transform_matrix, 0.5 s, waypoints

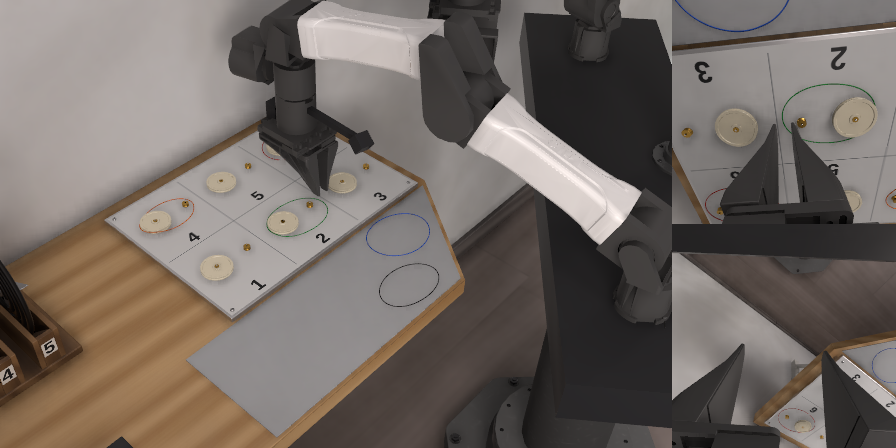R 249 -88 968, -1 -3 -100, 6 100 -3, 75. L 483 94 838, -1 1 -100, 60 80 0, 14. Camera 354 1035 1622, 8 -74 -67, -99 -11 0
right matrix: -0.998 0.060 -0.008 0.249 0.060 0.998 -0.030 -0.088 0.007 -0.031 -1.000 0.968; gripper: 0.075
left matrix: -0.800 0.600 -0.007 0.483 0.600 0.800 0.010 0.094 0.011 0.004 -1.000 0.838; gripper: 0.014

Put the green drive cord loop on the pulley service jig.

left matrix: -0.797 0.603 -0.022 0.479 0.603 0.798 0.018 0.097 0.028 0.001 -1.000 0.846
